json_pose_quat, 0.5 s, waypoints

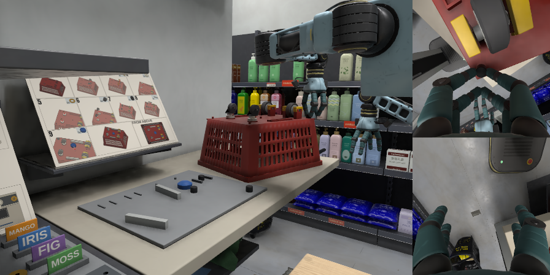R 334 -303 46, 0 0 -100, 0 100 0, 112, tips 19 -66 131, 19 66 131, -19 66 131, -19 -66 131. L 414 -69 198, -2 1 -100, 92 -38 -2, 13, tips 19 14 130, 19 -15 130, -19 -5 127, -19 5 127. Base. Camera -363 887 303, 84 -51 -17, -52 -85 0
{"right": {"position": [0.334, -0.303, 0.046], "rotation": [0.001, 0.000, -1.000, -0.001], "gripper": 0.112, "thumb": [0.019, -0.066, 0.131], "index": [0.019, 0.066, 0.131], "middle": [-0.019, 0.066, 0.131], "ring": [-0.019, -0.066, 0.131]}, "left": {"position": [0.414, -0.069, 0.198], "rotation": [0.011, -0.831, -0.557, 0.005], "gripper": 0.013, "thumb": [0.019, 0.014, 0.130], "index": [0.019, -0.015, 0.130], "middle": [-0.019, -0.005, 0.127], "ring": [-0.019, 0.005, 0.127]}, "base": [0.000, 0.000, 0.000]}

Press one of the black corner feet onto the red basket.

{"right": {"position": [0.334, -0.302, 0.046]}, "left": {"position": [0.414, -0.069, 0.199], "rotation": [0.009, -0.831, -0.557, -0.001], "gripper": 0.032, "thumb": [0.019, 0.024, 0.131], "index": [0.019, -0.024, 0.131], "middle": [-0.019, -0.021, 0.131], "ring": [-0.019, 0.020, 0.131]}}
